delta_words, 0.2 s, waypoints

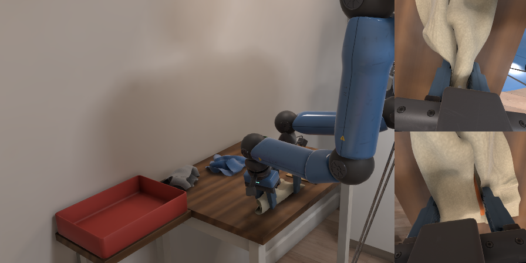R 258 686 1378, 0 100 0, -80 0 60, 67. L 180 681 1267, 20 94 28, 81 0 -59, 29. Base. Camera 702, -2 33 94, 100 5 0

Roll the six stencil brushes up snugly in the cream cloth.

R right 1 up 1 near 1 cw 1 close 3 L right 0 tipaway 0 close 1 B500500500
